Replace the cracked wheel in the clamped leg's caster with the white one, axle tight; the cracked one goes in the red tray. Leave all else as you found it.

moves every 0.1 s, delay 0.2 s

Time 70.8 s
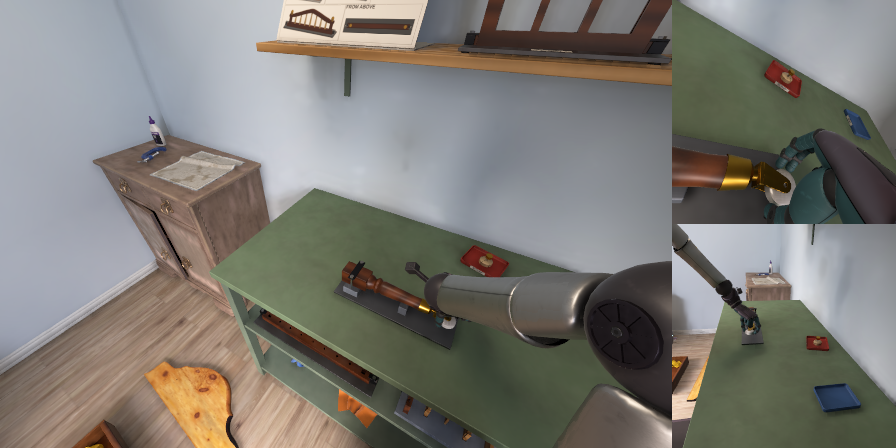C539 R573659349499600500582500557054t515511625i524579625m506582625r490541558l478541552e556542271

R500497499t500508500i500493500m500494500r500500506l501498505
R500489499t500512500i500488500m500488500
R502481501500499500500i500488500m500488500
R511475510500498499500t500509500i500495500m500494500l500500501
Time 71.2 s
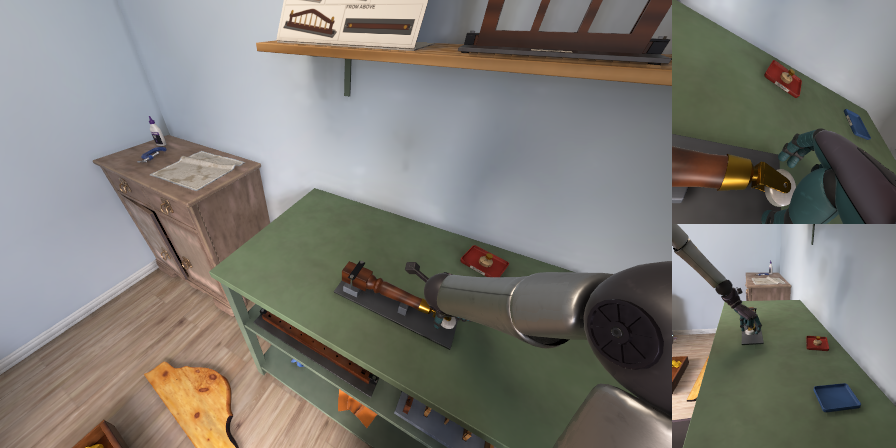C539 R573659349499600500582500557054t515512625i524581625m506582626r490540565l479539558e556541271

R521474521500497500500t500503500i500496500m500496500
R531479532500496500500t500500499i500499500m500499500e518506507
R537485539500496500500t501503499i500496500m500496499r500500499e523511516
R541490543500496500500t500501500i500499500m500499500
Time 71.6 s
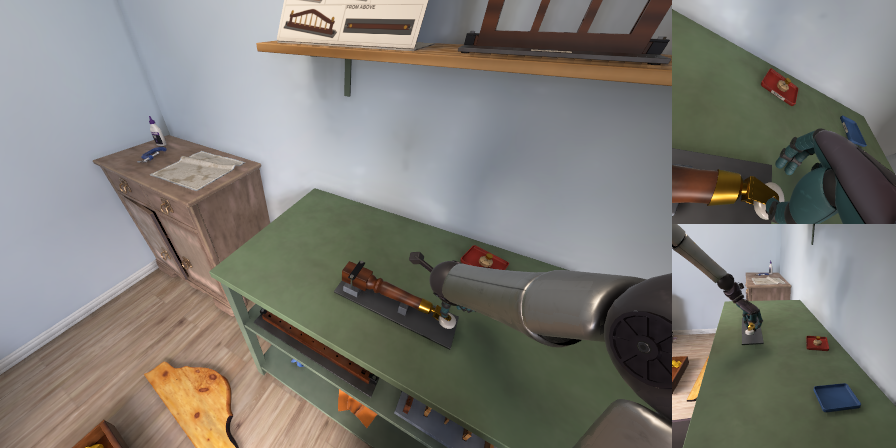C539 R577650354500600500581500559035t515522625i524572625m506572626r490540566l479539559e559541269

R542492544501495500500t501506499i500498499m500497499
R542495544501495500500t500501500i500501500m500501500
R542497544501495500500r500500501
R541499544501495500500
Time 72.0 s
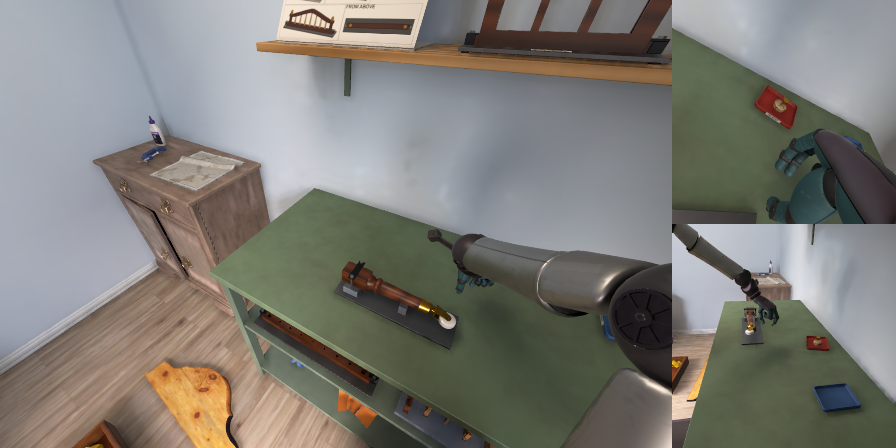C539 R593647372500600500577500564029t515525624i524569625m506569625r490540566l479539559e568547277

R541500545501495500500
R542501544501495500500e531536528
R541503544501496500500t500499500e531541529
R542505544501496499500e529546530
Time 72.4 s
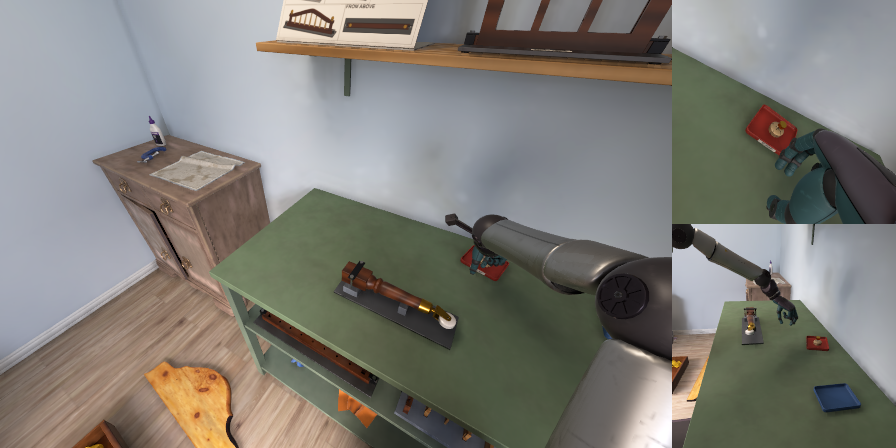C539 R606647386499600500573501568031t515524624i524570625m506571625r490540566l479539559e579558287

R541508544501496499500
R540512544501495500500
R537517540501495500500
R527524528
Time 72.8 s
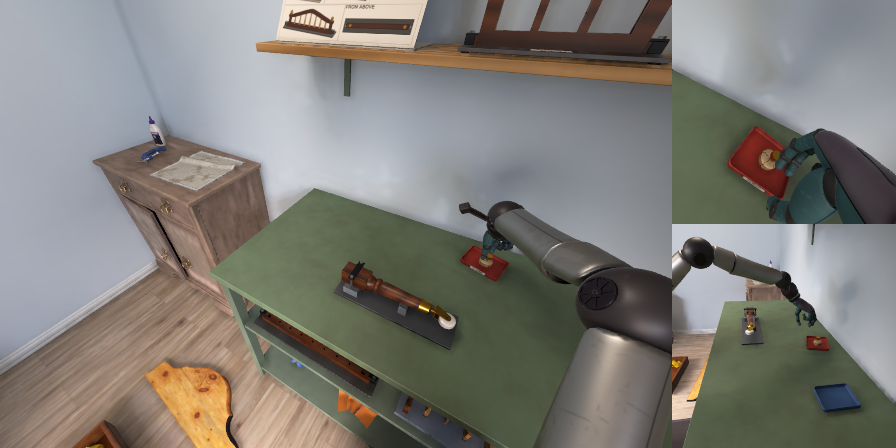C539 R623650405500600500569501573032t515523624i524570625m506571625r490540566l479539559e588576298

R515527515501498499500
R505519505
R501509501
hold
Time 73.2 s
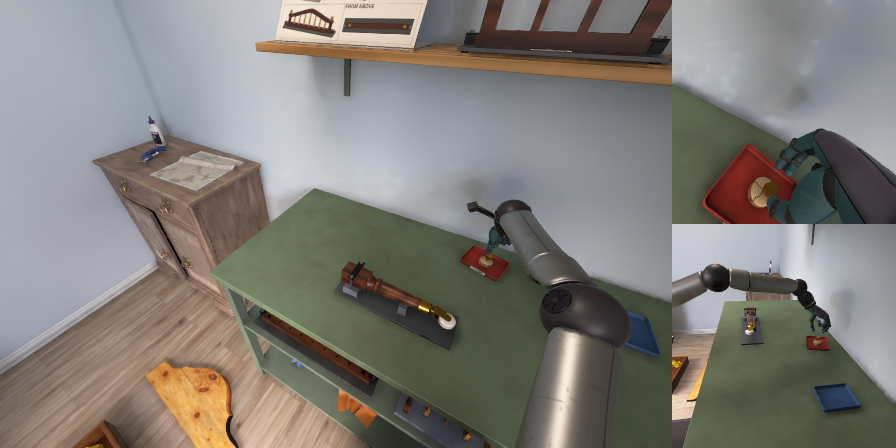C539 R630658412500600500566500575032t515523624i524570625m506571625r490540566l479539559e590591305

hold
hold
hold
hold
hold
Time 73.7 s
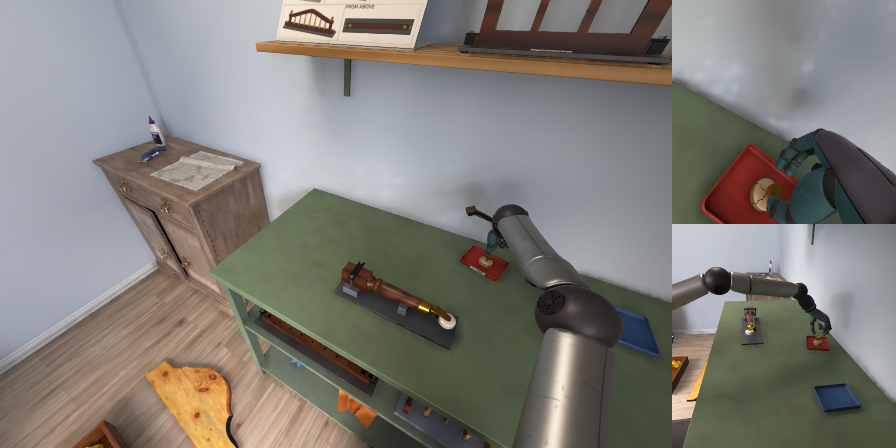C539 R630659413500600500566500575032t515523624i524570625m506571625r490540566l479539559e590592306

R499498498
hold
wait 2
R502504497
R503509496
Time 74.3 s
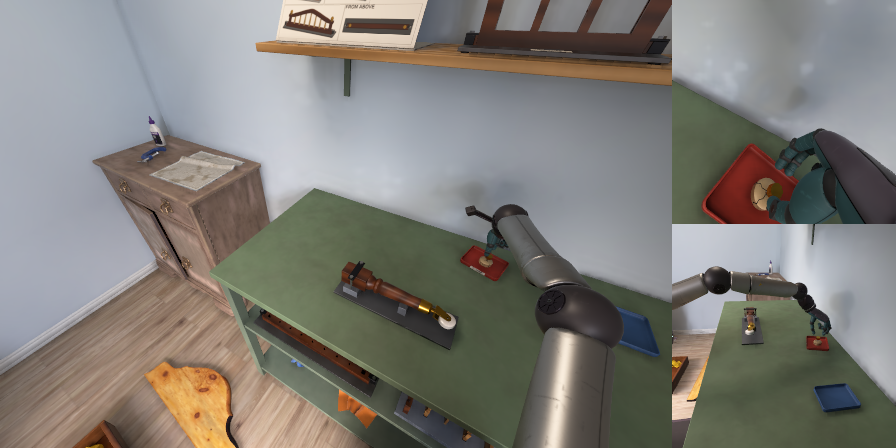C539 R630659413500600500566500575032t515523624i524570625m506571625r490540566l479539559e590591305

R503513495
R501513497t500504500i500495500m500495500
R500510498
R500506499i500495500m500495500
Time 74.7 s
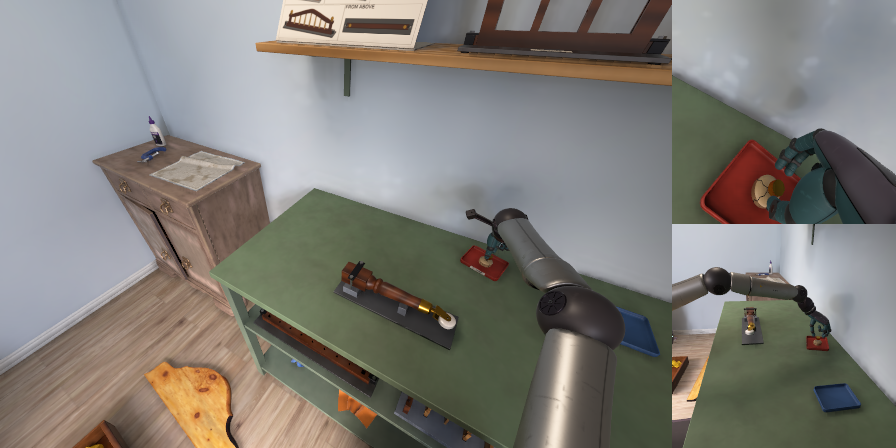C539 R631664412500600500566500575028t515525624i524568625m506568625r490540566l479539559e591592305

Rt500503500i500495500m500495500
Rt500503500i500495500m500495500
Rt500503500i500495500m500495500
Rt500503500i500494500m500495500
